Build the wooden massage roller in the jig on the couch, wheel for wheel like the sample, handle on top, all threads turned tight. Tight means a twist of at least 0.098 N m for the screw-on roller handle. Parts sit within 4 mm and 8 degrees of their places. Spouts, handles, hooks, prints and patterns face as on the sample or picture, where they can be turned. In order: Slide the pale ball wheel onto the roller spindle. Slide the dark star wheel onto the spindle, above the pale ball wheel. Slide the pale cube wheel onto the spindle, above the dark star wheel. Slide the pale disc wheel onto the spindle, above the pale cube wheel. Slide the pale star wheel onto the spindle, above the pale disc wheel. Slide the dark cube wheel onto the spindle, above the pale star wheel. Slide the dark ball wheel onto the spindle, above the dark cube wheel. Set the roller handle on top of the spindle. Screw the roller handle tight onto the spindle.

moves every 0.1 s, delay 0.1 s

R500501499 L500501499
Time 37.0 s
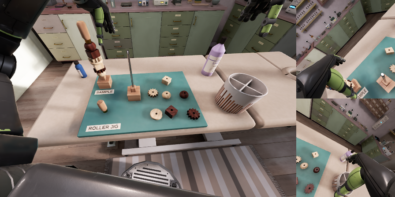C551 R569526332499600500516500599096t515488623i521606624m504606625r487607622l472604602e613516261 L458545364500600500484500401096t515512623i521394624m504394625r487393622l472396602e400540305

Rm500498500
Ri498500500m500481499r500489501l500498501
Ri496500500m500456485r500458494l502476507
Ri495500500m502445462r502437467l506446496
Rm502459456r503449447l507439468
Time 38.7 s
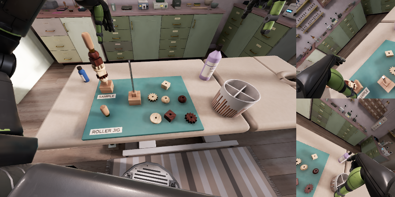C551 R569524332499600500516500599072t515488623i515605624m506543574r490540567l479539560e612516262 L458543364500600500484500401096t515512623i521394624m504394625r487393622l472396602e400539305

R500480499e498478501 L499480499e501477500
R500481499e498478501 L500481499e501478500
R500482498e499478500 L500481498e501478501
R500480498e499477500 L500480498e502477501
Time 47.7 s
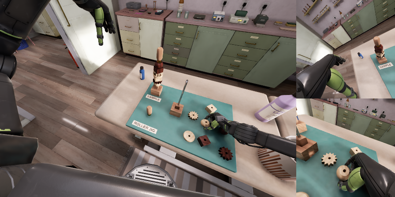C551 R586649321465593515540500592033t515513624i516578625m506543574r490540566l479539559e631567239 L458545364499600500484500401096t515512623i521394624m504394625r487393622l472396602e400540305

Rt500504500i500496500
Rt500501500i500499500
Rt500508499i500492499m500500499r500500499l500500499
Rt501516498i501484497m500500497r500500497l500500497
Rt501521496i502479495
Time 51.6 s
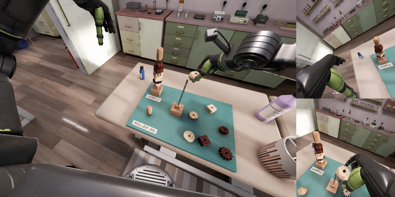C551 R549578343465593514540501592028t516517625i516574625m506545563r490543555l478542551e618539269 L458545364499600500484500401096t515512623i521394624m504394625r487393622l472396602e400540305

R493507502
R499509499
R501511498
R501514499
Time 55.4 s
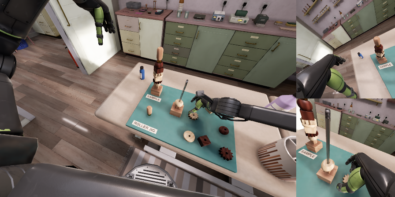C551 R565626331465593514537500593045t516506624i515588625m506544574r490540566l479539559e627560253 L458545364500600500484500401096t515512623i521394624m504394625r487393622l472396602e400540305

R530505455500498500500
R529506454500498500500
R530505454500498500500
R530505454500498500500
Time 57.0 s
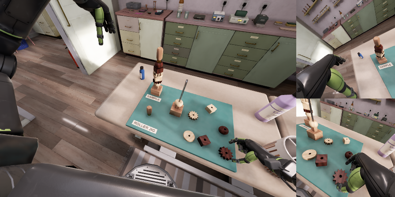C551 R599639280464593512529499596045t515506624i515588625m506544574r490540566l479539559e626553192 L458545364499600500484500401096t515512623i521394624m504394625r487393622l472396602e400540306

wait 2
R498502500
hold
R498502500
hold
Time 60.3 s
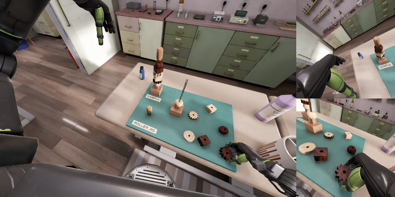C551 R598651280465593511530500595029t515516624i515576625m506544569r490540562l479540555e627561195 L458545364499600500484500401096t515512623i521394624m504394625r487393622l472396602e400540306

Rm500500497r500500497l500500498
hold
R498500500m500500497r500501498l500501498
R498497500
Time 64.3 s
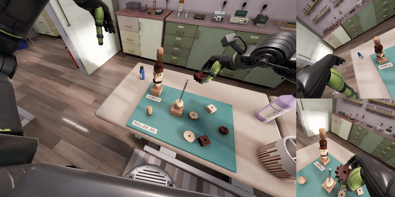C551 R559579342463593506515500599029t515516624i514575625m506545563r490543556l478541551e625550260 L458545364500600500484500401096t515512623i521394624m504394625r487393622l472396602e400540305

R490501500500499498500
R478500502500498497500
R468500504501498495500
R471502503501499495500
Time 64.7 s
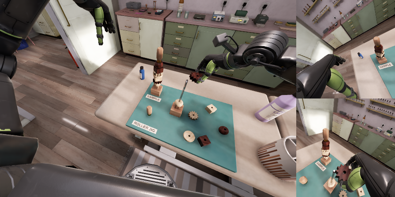C551 R551579343468594505513499599029t515516624i514575625m506545563r490543556l478541551e620549267 L458545364499600500484500401096t515512623i521394624m504394625r487393622l472396602e400540305

R480504501
R490506500500500499500
R497509499
R500512499
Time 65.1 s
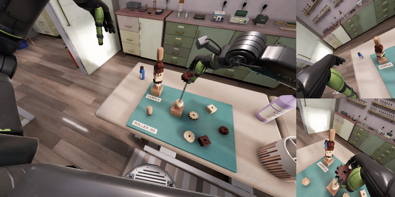C551 R546581344470595505513498599029t515516624i514575625m506545563r490543556l478541551e618549271 L458545364500600500484500401096t515512623i521394624m504394625r487393622l472396602e400540305

R501516499
R500527499t501521496i503479495
R500538499
R500546498e501515500
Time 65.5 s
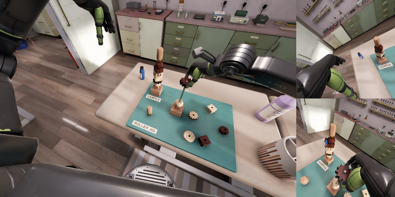C551 R546592344470595505512498599029t515516624i515575625m506545563r490543556l478541551e618554271 L458545364500600500484500401096t515512623i521394624m504394625r487393622l472396602e400540305

R501549499
R501550499
R500549499
R499542498
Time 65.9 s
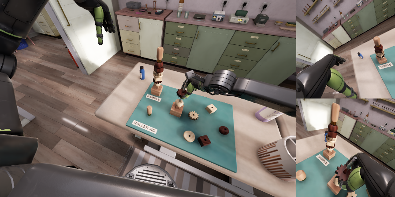C551 R546613344470595505512499599029t515516624i515575625m506545563r490543556l478541551e618562271 L458544364500600500484500401096t515512623i521394624m504394625r487393622l472396602e400539305

R499532498
R500520499
R500510499t501516498i502484497
Rt500505499i500495499
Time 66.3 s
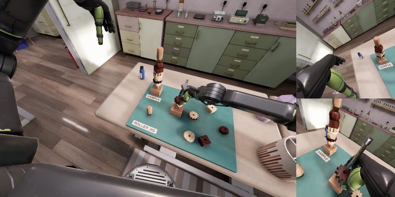C551 R546622344470595505513498599029t515516624i515575625m506545563r490543556l478541551e617567270 L458544364500600500484500401096t515512623i521394624m504394625r487393622l472396602e400539305

R500501499t500499500i500501500
Rt500497500i500503500
Rt500495500i500505500
Rt500489500i500512500m500499505r500498504l500499502
R500501499t501489500i500513500m500498507r500499504l500498505
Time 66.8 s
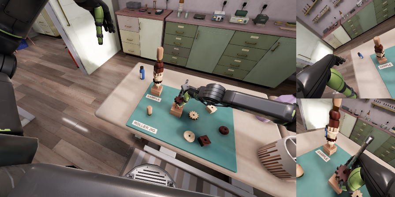C551 R546622344470595505513498599036t514511624i515580625m506545563r490543556l478541551e617567271 L458544364500600500484500401096t515512623i521394624m504394625r487393622l472396602e400540305

Rt501495500i500506500m500498508r500498507l500499504
Rt500501500m500500506
Rt500503500i500498500m500501504r500500503l501500502
Rm500501503r500500502
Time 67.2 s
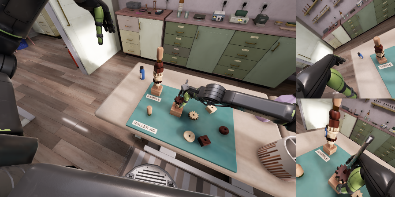C551 R546622344470595505513498599046t515505624i515588625m506543572r490540563l478540556e617567271 L458544364500600500484500401096t515512623i521394624m504394625r487393622l472396602e400540305

Rr500500502
Rr500500502l500500502
Rr500500502
hold
Rl501500501
R503500499500501500500
R507499498500503500500
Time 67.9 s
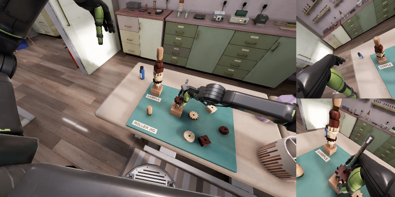C551 R546622344470595505513498599045t515506624i515588625m506544574r490541566l479540559e617567270 L458544364500600500484500401096t515512623i521394624m504394625r487393622l472396602e400540305

R515497497501507501500
R524495495501511501500
R533495495500514501500
R538497496500517501500t500505500i500495500
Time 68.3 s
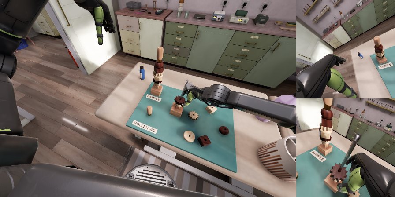C551 R554621343470595510525498597045t515506624i515588625m506544574r490541566l479540559e621567264 L458544364500600500484500401096t515512623i521394624m504394625r487393622l472396602e400540305

R540502498501518501500t500506500r500500499
R539506499501518501500t500504500
R539510501501518501500t500507500i500493500m500500499e506499487
R538511502501518501500t500500501i500499500m501500500e505497490
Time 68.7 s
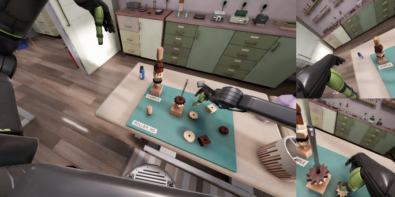C551 R571622343472594518549498587037t515511624i515583625m506544574r490541566l479540559e625567257 L458544364500600500484500401096t515512623i521394624m504394625r487393622l472396602e400539305

R538512502500518501500t500499500i500501500m500500501
R538512502500518501500m500500501
R539512502501518501500
R537512502501518501500
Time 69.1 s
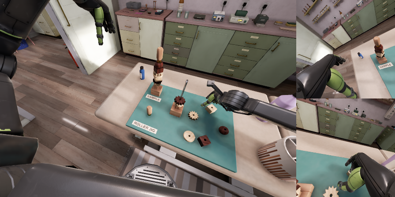C551 R587627345476594526571498571037t515511624i515582625m506544575r490541566l479540559e626568254 L458545364500600500484500401096t515512623i521394624m504394625r487393622l472396602e400540305

R534515502500518501500
R530519502500517501500
R520522501501514501500
R510521500501511501500
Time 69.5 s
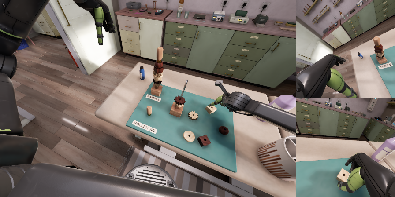C551 R602633346482593532586500550037t515511624i515583625m506544575r490541566l479540559e625571254 L458545364499600500484500401096t515512623i521394624m504394625r487393622l472396602e400540305

R503516499500508500500
R500511499500505500500
R499506499500503500500
R500503499
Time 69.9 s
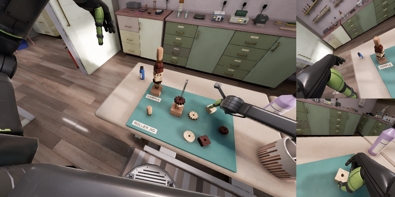C551 R603640346484593534591500541037t515511624i515583625m506544575r490541566l479540559e624574256 L458545364499600500484500401096t515512623i521394624m504394625r487393622l472396602e400540305

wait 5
R499500500
hold
hold
hold
R500504498
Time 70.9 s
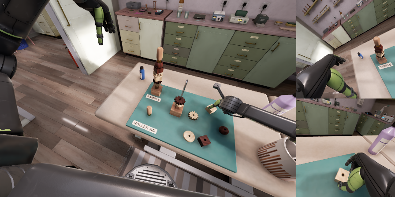C551 R603640346485593534591500540037t515511624i515583625m506544575r490541566l479540559e624574256 L458545364499600500484500401096t515512623i521394624m504394625r487393622l472396602e400540305

R500508498
R500516498501501500500
R500520498
R499517498
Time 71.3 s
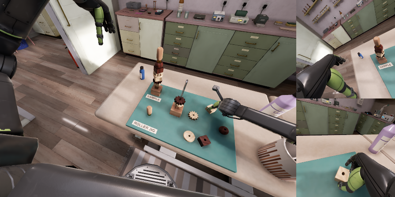C551 R604645346485593535592500540037t515511624i515583625m506544575r490541566l479540559e623576257 L458545364499600500484500401096t515512623i521394624m504394625r487393622l472396602e400540305

R500510499
hold
hold
Rt500506500i500495500
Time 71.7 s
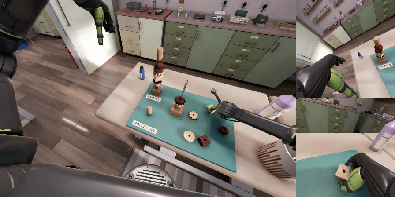C551 R604648346485593535592500540037t515511624i515582625m506544575r490541566l479540559e623577257 L458545364499600500484500401096t515512623i521394624m504394625r487393622l472396602e400540305

hold
Ri500495500
Rt500504500i500495500
Rt500503500i500495500
Rt500503500i500495500
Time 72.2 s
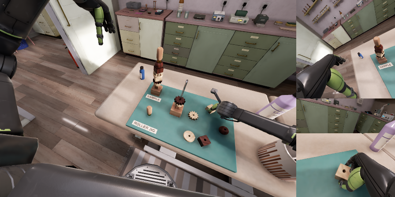C551 R604648346485593535592500540027t515517624i515575626m506543574r490541566l479540559e623577257 L458545364499600500484500401096t515512623i521394624m504394625r487393622l472396602e400540305

Rm500500499
Rt501511499i501488498m500500497r500500498l500500498
Rt501520496i502481495r500500497
Rt502522495i503480494m500500497l500500497
Rt502523494i503478494m500500497r500500497
Rt502523495m500500497r500500497l501501498
Rm500500497l501501498
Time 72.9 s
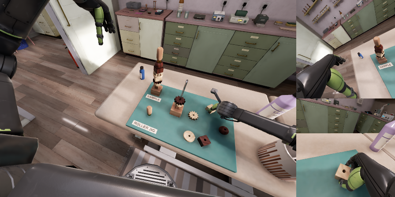C551 R604648346485593535592500540024t515519624i515573625m506544569r490540561l479540555e623577257 L458545364499600500484500401096t515512623i521394624m504394625r487393622l472396602e400540305

Rm500500497r500500497l501501498
hold
R499500500m500500497r500501497l500500498
R499497500500499499500
R500491499500498499500m500500497r500501498l500500498
R499479499500495500500
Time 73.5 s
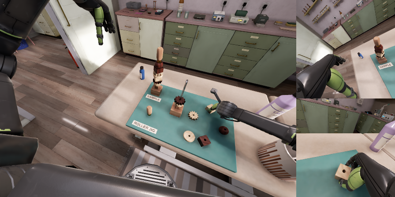C551 R603647346485593535591499541024t515519624i515573625m506544565r490541558l479541552e623577257 L458545364499600500484500401096t515512623i521394624m504394625r487393622l472396602e400540305

R497466499500492500500
R492456498500489500500m500501499r499501499l500501499
R485453497500487500500
R477454497500487500500e506478495
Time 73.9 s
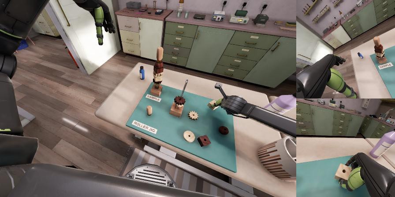C551 R601631345481593532585499552025t515519624i515573625m506544563r490542556l478541551e627569252 L458545364499600500484500401096t515512623i521394624m504394625r487393622l472396602e400540305

R471457496500487500500
R467459496500487500500
R465460496500487500500
R464461495500487500500
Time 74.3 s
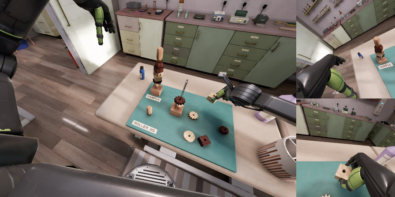C551 R588613344475593528574499567025t515519624i515573625m506545563r490542556l478542551e628562252 L458545364499600500484500401096t515512623i521394624m504394625r487393622l472396602e400540305

R465461495500487500500
R465461495500487500500
R465461495500487500500
R465461496500487500500
